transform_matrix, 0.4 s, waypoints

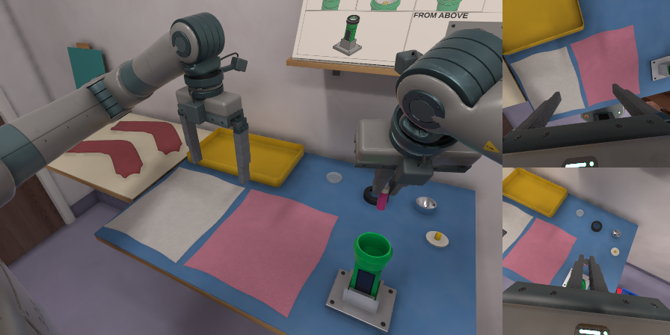R 573 -199 227, 46 23 -86, 45 -89 0, 13. L 508 121 186, 0 0 -100, 0 -100 0, 128. Base. Camera 143 -286 560, 62 53 -58, 61 -79 -8
right matrix: 0.769 0.448 0.457 0.573 0.386 -0.894 0.227 -0.199 0.510 0.002 -0.860 0.227; gripper: 0.013
left matrix: 1.000 0.000 -0.001 0.508 0.000 -1.000 -0.002 0.121 -0.001 0.002 -1.000 0.186; gripper: 0.128
base: 0.000 0.000 0.000

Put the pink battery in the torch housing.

right matrix: 0.723 0.548 0.420 0.502 0.473 -0.837 0.276 -0.217 0.503 -0.001 -0.864 0.225; gripper: 0.000
left matrix: 1.000 0.000 0.000 0.508 0.000 -1.000 -0.001 0.121 0.000 0.001 -1.000 0.186
